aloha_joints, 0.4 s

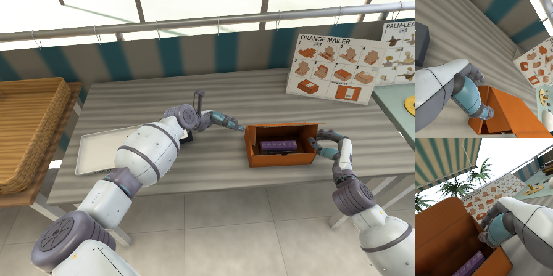R joints 14 16 -22 117 -46 -42 123, 677 -127 902, 83 43 -35, 53 -81 25, 6, tips 21 45 153, 30 74 154, 6 69 153. L joints 67 49 -59 87 97 -46 64, 768 153 908, -16 -92 -37, -79 -10 60, 78, tips 21 -9 154, 30 -107 155, 5 -107 154. Torso joints 504. Base. Camera 167 278 1590, 63 -1 -78, -7 -100 -4
[1.165, 0.857, -1.026, 1.516, 1.694, -0.797, 1.111, 0.65, 0.021, -0.009, 0.154, 0.030, -0.107, 0.155, 0.005, -0.107, 0.154, 0.248, 0.280, -0.382, 2.045, -0.809, -0.735, 2.140, 0.05, 0.021, 0.045, 0.153, 0.030, 0.074, 0.154, 0.006, 0.069, 0.153, 0.504, 0.000, 0.000, 0.000]

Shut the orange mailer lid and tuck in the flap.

[1.272, 0.669, -1.035, 1.196, 1.894, -1.081, 0.923, 0.66, 0.021, -0.008, 0.154, 0.030, -0.107, 0.155, 0.005, -0.107, 0.154, 0.249, 0.288, -0.384, 2.046, -0.798, -0.732, 2.136, 0.00, 0.020, 0.052, 0.150, 0.030, 0.066, 0.152, 0.006, 0.069, 0.153, 0.504, 0.000, 0.000, 0.000]
